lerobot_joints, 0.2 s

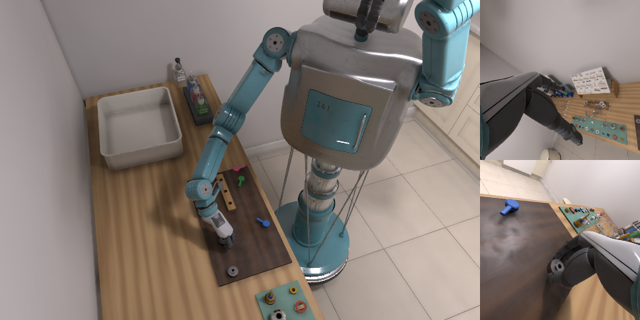R joints 34 22 -31 56 69 -61 -70, 496 -204 26, 0 0 -100, 38 93 0, 28, tips 15 23 125, 24 66 126, 7 67 126. L joints 152 -8 -60 20 67 -110 27, 415 60 867, 19 0 -98, -98 0 -19, 96, tips 15 12 123, 21 -106 124, 4 -106 125. Torso joints 436. Base. Camera 1007 134 1133, -59 -31 -75, -47 88 0
{"right_j1.pos": 33.7, "right_j2.pos": 22.1, "right_j3.pos": -30.8, "right_j4.pos": 55.8, "right_j5.pos": 69.2, "right_j6.pos": -60.5, "right_j7.pos": -70.3, "right_grip.pos": 29, "right_thumb_x.pos": 15.3, "right_thumb_y.pos": 23.3, "right_thumb_z.pos": 124.7, "right_index_x.pos": 23.8, "right_index_y.pos": 65.6, "right_index_z.pos": 125.7, "right_middle_x.pos": 6.7, "right_middle_y.pos": 66.9, "right_middle_z.pos": 125.8, "left_j1.pos": 152.3, "left_j2.pos": -8.4, "left_j3.pos": -59.8, "left_j4.pos": 19.7, "left_j5.pos": 66.7, "left_j6.pos": -110.4, "left_j7.pos": 27.1, "left_grip.pos": 100, "left_thumb_x.pos": 15.2, "left_thumb_y.pos": 12.0, "left_thumb_z.pos": 123.1, "left_index_x.pos": 21.2, "left_index_y.pos": -105.7, "left_index_z.pos": 124.2, "left_middle_x.pos": 4.1, "left_middle_y.pos": -106.2, "left_middle_z.pos": 125.3, "t1.pos": 435.5, "forward.pos": 0.0, "left.pos": 0.0, "turn_left.pos": 0.0}

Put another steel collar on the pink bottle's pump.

{"right_j1.pos": 32.8, "right_j2.pos": 23.3, "right_j3.pos": -30.6, "right_j4.pos": 58.7, "right_j5.pos": 68.9, "right_j6.pos": -61.1, "right_j7.pos": -68.5, "right_grip.pos": 13, "right_thumb_x.pos": 16.2, "right_thumb_y.pos": 35.8, "right_thumb_z.pos": 121.6, "right_index_x.pos": 23.0, "right_index_y.pos": 61.8, "right_index_z.pos": 124.3, "right_middle_x.pos": 6.6, "right_middle_y.pos": 60.8, "right_middle_z.pos": 124.2, "left_j1.pos": 152.3, "left_j2.pos": -8.4, "left_j3.pos": -59.8, "left_j4.pos": 19.7, "left_j5.pos": 66.7, "left_j6.pos": -110.4, "left_j7.pos": 27.1, "left_grip.pos": 100, "left_thumb_x.pos": 15.2, "left_thumb_y.pos": 12.0, "left_thumb_z.pos": 123.1, "left_index_x.pos": 21.2, "left_index_y.pos": -105.7, "left_index_z.pos": 124.2, "left_middle_x.pos": 4.1, "left_middle_y.pos": -106.2, "left_middle_z.pos": 125.3, "t1.pos": 435.6, "forward.pos": 0.0, "left.pos": 0.0, "turn_left.pos": 0.0}
